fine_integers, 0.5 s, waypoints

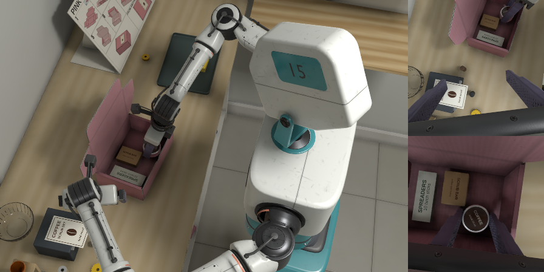R 492 -122 855, 25 -1 -97, -7 -100 -1, 57. L 526 175 1019, 15 -34 -93, -91 -41 0, 128. Base. Camera 83 718 2399, 14 -51 -85, -95 -30 2
49209,-12207,85463,31123,-1086,3927,5706,52642,17522,101857,24351,-15709,4701,12784,0,0,0

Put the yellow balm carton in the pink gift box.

49180,-12278,85128,31131,-1089,3938,7206,52630,17523,101877,24351,-15710,4700,12800,-2,-3,1
